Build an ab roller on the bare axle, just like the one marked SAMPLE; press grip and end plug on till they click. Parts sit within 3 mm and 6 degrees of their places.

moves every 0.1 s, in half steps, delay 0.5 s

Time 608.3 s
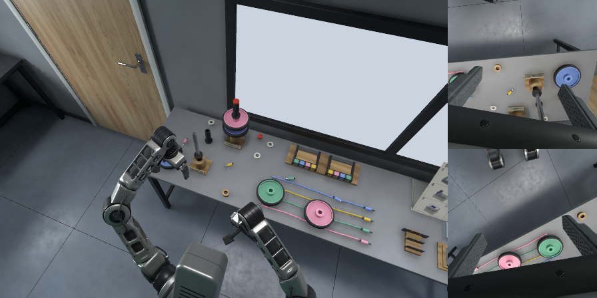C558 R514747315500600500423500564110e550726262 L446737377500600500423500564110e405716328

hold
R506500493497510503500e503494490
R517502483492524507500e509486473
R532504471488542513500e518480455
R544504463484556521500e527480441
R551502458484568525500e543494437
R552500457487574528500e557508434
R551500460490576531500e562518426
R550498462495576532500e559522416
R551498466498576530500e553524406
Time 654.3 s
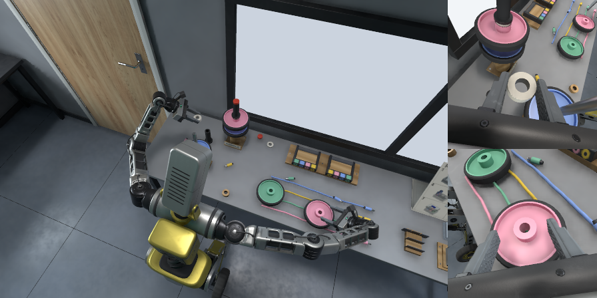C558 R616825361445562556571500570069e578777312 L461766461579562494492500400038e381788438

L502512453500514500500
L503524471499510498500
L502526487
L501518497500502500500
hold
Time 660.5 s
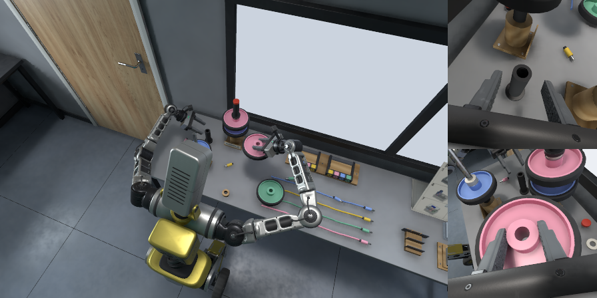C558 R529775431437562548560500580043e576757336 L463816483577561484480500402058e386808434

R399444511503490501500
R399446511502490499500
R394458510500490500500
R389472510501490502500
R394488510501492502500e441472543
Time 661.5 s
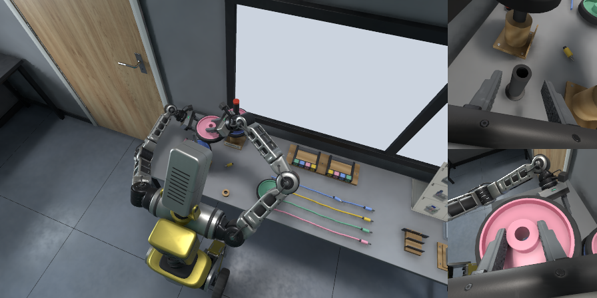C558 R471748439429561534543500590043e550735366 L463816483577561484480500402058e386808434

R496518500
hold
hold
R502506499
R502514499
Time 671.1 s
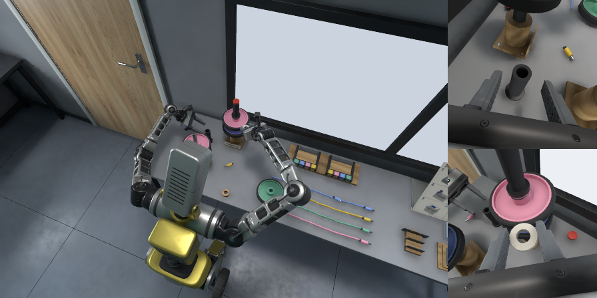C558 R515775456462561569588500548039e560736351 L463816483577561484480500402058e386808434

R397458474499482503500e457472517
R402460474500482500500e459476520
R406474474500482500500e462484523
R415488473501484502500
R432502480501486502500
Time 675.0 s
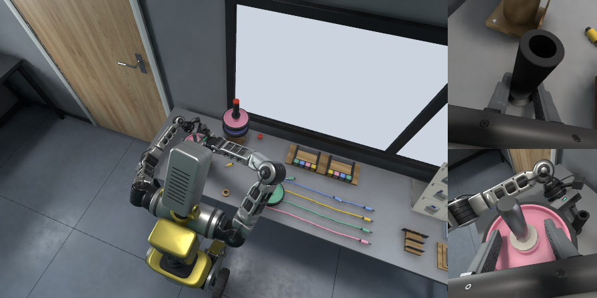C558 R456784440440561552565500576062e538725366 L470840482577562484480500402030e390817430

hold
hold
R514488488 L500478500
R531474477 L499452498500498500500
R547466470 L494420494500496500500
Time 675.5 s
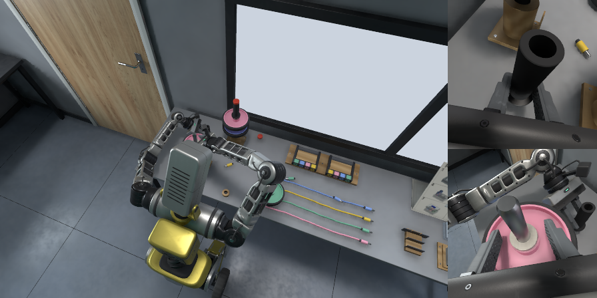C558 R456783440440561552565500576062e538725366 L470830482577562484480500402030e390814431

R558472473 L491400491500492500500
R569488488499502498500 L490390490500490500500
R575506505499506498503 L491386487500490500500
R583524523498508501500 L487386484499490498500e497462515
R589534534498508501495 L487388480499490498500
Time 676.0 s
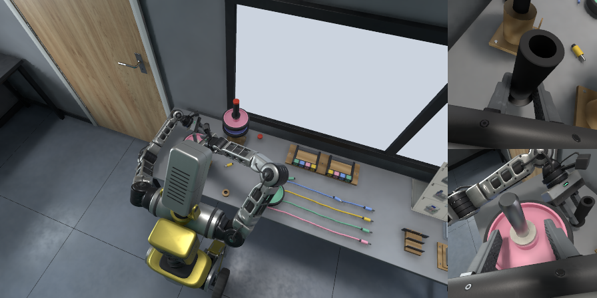C558 R460780437440561552565500576062e544725360 L470823481577562485481500402030e389811433

R596540539500510500500 L487392473500490500500
R599542540502510499500 L487394464500490500500
R602544541500510500500e535550493 L488398452500490500500
R601544543500510500500 L487402443500492500500
R598544542500510500500 L485408438500492500500
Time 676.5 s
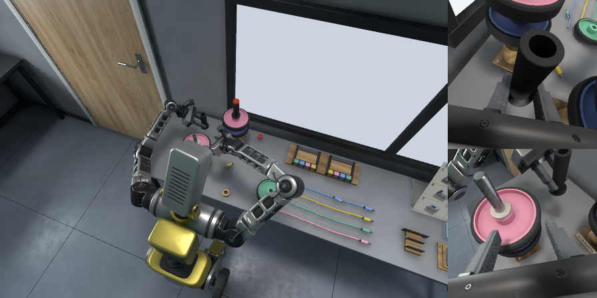C558 R480780437442561554569500573064e559735353 L466794478579561492490500401030e386800437

R596546543500512500503 L486416437499492498500
R592552548500514500500 L489432438499494498500
R588556553500516500495 L491450437498494501500
R582560558499518498500 L492472431498494501500
R576564561501518497500 L495490428500494500500
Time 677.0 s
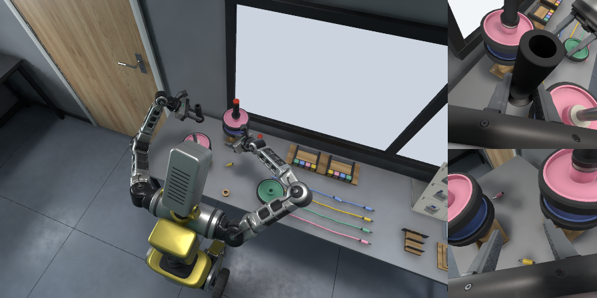C558 R507792448447561559575500567060e568749352 L463766466579562500499501400030e384788439

R569570565502520499500 L496506438e494510497
R563574566500522500500 L499514453500498500500e496514497
R553574569500524500500 L501522472e494516497
R545572567502524499500 L500526487e488518495
R532558555502520499500 L500516496499500498500
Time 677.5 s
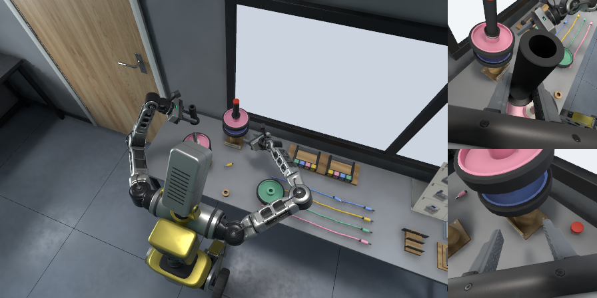C558 R530806462456562565583500556058e570761357 L460753448578562505506500400030e382782439

R522542540500514500500 L500506500
R511520524500508500500 L500500500500500500500
R503508510
R501500502502502499500
hold
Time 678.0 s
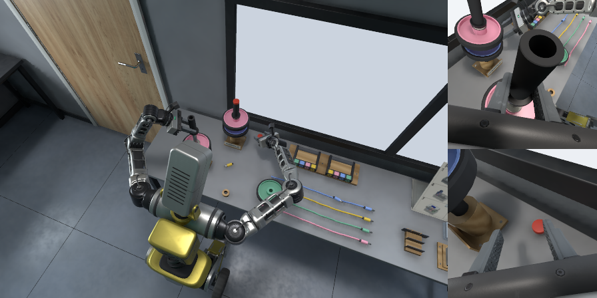C558 R546826478469562572592500539058e564774370 L459757439578562506508500400030e380786438

hold
R494508510 L501508497
R491518521 L501514497
R488528525 L500518500
R493528520 L500520500
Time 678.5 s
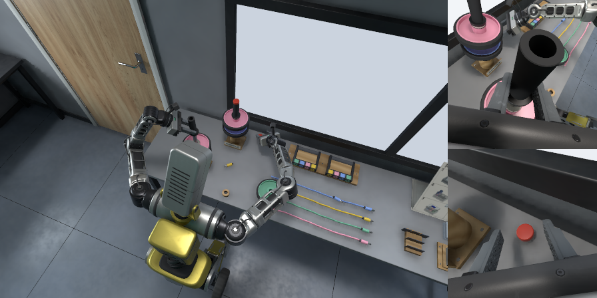C558 R548830483473562574594500534058e562776373 L460758439579562506508500400030e380786438

R495528512 L500528500
R497524506 L500540500
R499522503 L500552500
R501516502500500500460 L500558500
R500510500500500500460 L500552500
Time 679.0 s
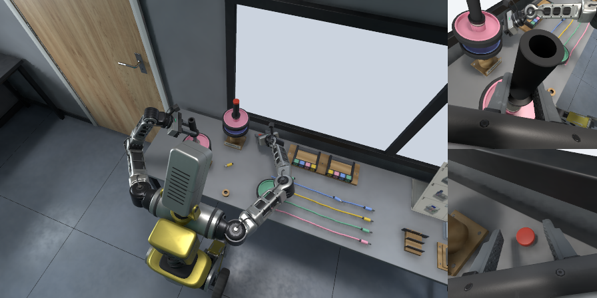C558 R546833486473562574594500534058e559779376 L460760439579562506508500400030e379788438

R500502500500500500460 L500542500
L500530500
L500520500
L500516500
L500516500
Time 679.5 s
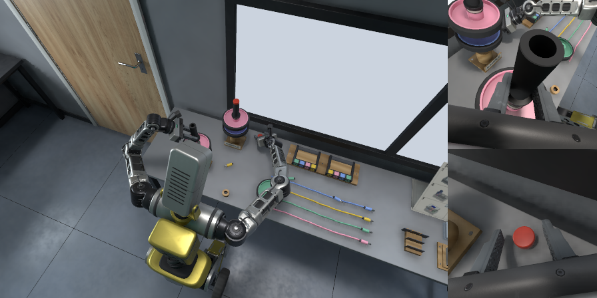C558 R546840488473562574594500534030e556785378 L460773439579561506508500400030e373798433

L500516500
R500500500 L503514501
R498490501 L503506501
R501476502 L503498501
R501462502 L503494501
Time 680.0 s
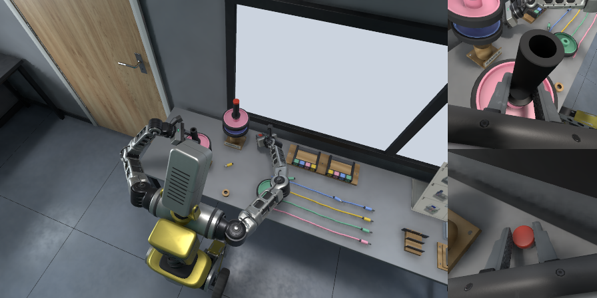C558 R546840488473562574594500534030e556784378 L459779439579561507508500400030e370801431

R500456500 L502492499
R500460500
R501468497
R499482498
hold
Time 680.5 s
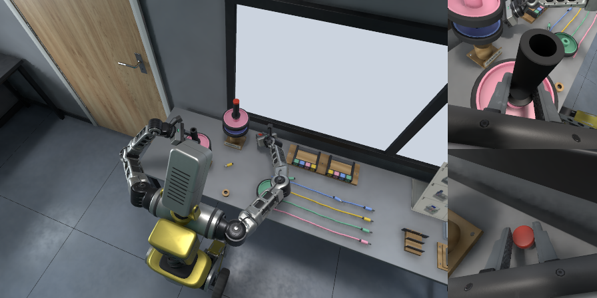C558 R546838488473562574594500534030e557783378 L460779439579561506508500400030e370801431

hold
hold
R499480498 L499500498
R497456495e504464495 L499502498500500500524
R492428486500498500500e509442484 L497502499
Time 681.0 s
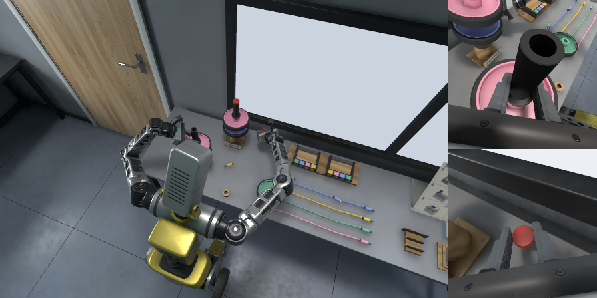C558 R546829488473562574594500534030e558777377 L460778439578562506508500400030e371800432

R487412475500496500500 L496500500
R482404467500496500500 L483492498
R479400461500496500500 L466478496
R477400462500494500500 L445468496
R476400463498494501500 L431464499500500500510e464486483
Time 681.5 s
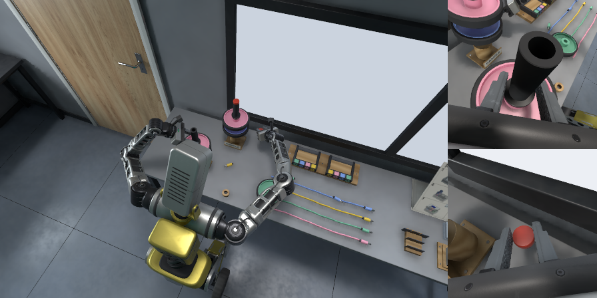C558 R545820486473561574594500535030e559770375 L460778439578562507508500400054e371800431

R470402462498494501500 L417470502e453492473
R465404460500494500500 L405478506500500500513e445496462
R453408459500492500500 L400488509e443502454
R444414460500490500500 L402494512498500501505
R433422461500490500500 L420498512e458498459
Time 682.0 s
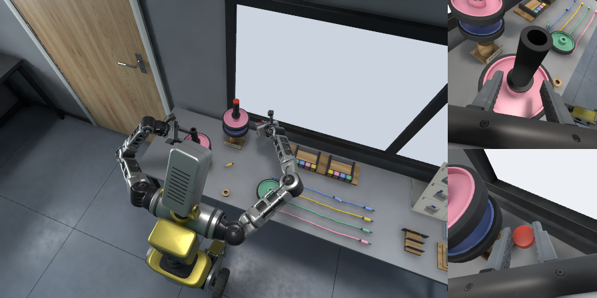C558 R540797478470561573593500538030e562756367 L451773438578562507508500400054e366798430

R424430461500490500500 L443500508e461492462
R416440462498488501500 L470502503e475492475
R409448463498488501500
R406456465500488500500
R401458465500486500500
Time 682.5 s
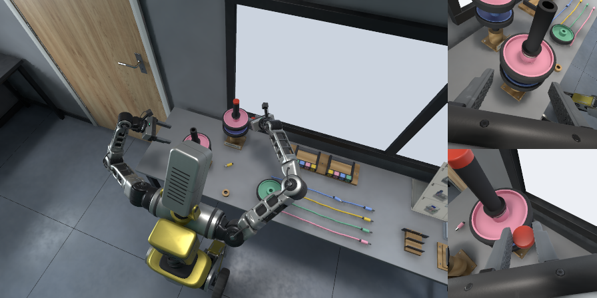C558 R526770466465561571589500545030e560740357 L424769441579561507508500400080e351797418

R400460466500486500500e465466498
R400462466500486500500e461464499
R401464465500488500500
R402464467501488502500
R405464467501488502500
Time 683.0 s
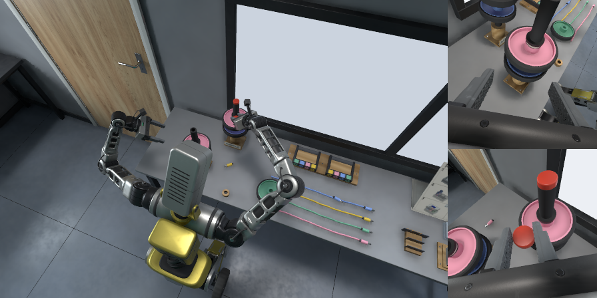C558 R501756457457562566584500554030e554730355 L421769441579562506508500400080e347796415

R408468468500488500500
R417478468500486500500
R427492469500486500500
R444506476501488502500
R459514483500492500500
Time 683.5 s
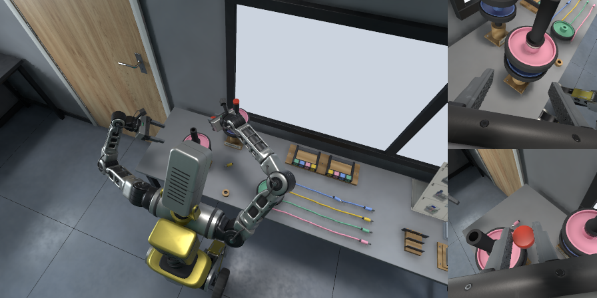C558 R478748449451562561578500563030e545723355 L421769442578562506508500400080e347796415

R476522490500496500500
R490524494500498500500
R499518498
hold
hold
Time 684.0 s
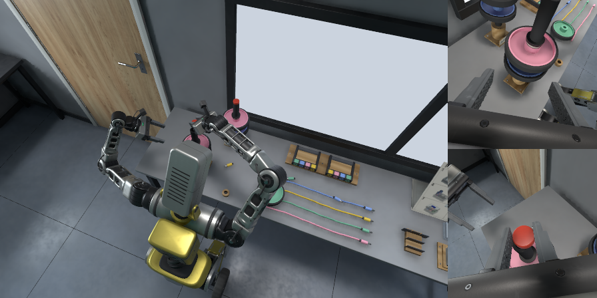C558 R458745441444561556571500571030e537719357 L421769442578562506508500400080e347796415

hold
R498506501
R497512499
R499516498
R500516500
R501514502
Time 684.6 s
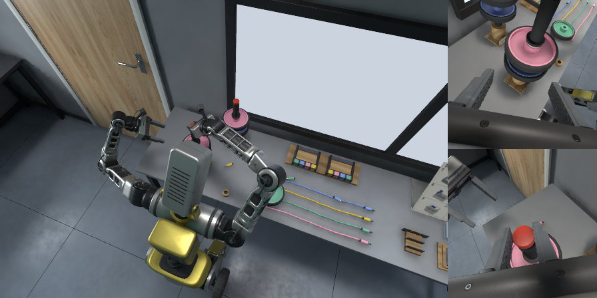C558 R456749441444562555570500572030e537719358 L421769442578562506508500400080e347796415

R500516500
R500516500
R500514500
R500514500
R502518499
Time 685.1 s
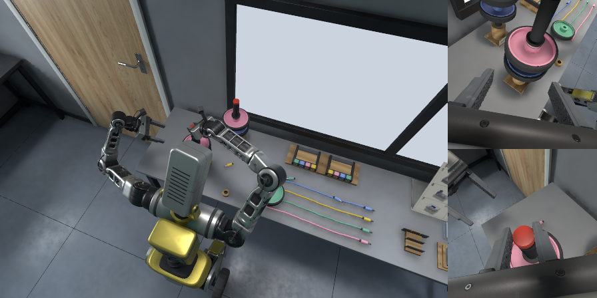C558 R456752441444562555570500572030e537719358 L421769442578562506508500400080e347796415

R500520500
R500516500
R500508500
R501500502e493496499
R499496503e493496499
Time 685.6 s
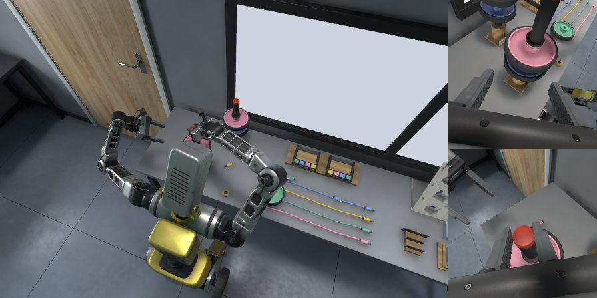C558 R456755440443560556570500572030e538720358 L421769441578562506508500400080e347796415

R498492501e495496498
Re499498498
hold
hold
hold
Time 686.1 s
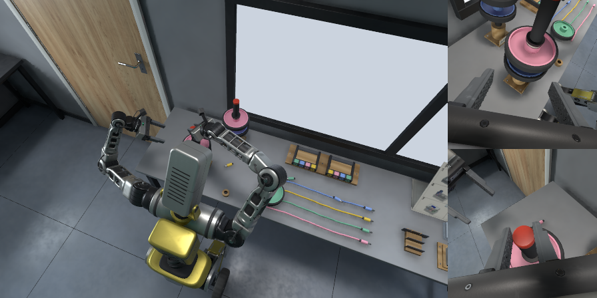C558 R456755441443562555570500572030e537720358 L421769442578562506508500400080e347796415

hold
R502498499
R502502499501500502524
hold
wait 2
R501502497
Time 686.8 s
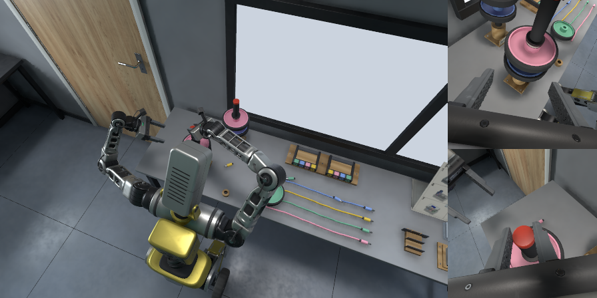C558 R456754441444562555570500572030e537719358 L421769442578562506508500400080e347796415

R510494490
R521484480
R533472468500500500505
R543466461500500500508
R552468454
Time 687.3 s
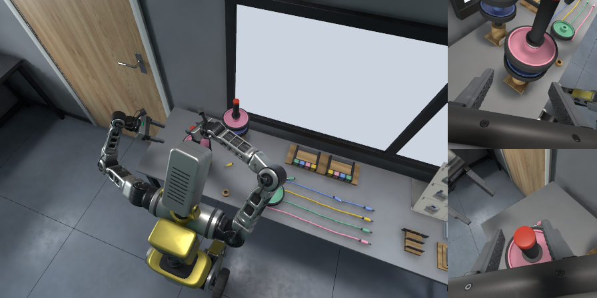C558 R456754441443561555570500572054e537719358 L421769442578562506508500400080e347796415

R557474451500500500512
R563484448e548516442
R564492450499500498506e546520443
R553496460e538522457
R535498472e527518470
